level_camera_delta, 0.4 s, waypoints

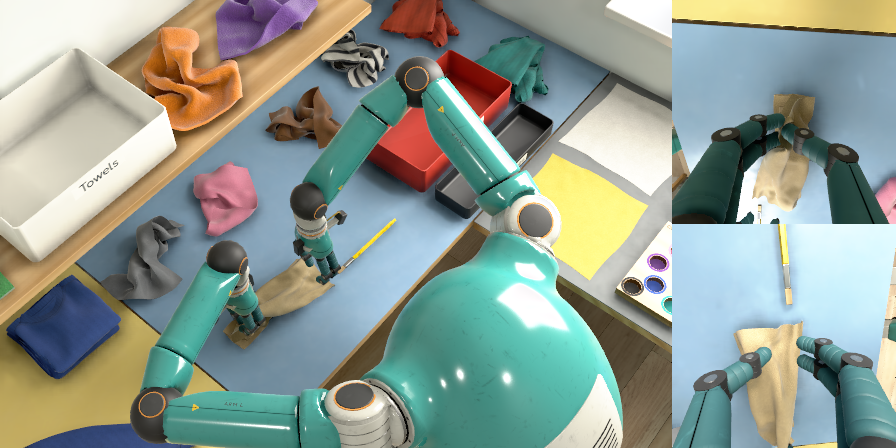R -99 1547 965, 0 100 0, 68 0 -73, 27, tips 0 -22 146, 12 22 147, -12 22 147. L -245 1545 839, 0 100 1, -76 -1 65, 0, tips 0 6 143, 12 -7 145, -12 -8 145. Base. Camera 1614, -3 82 57, 100 4 0

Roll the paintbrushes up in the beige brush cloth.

R501518492500502500501t500500500i500500500m500500500 L503506498500500500501t500493497i500506498m500507497
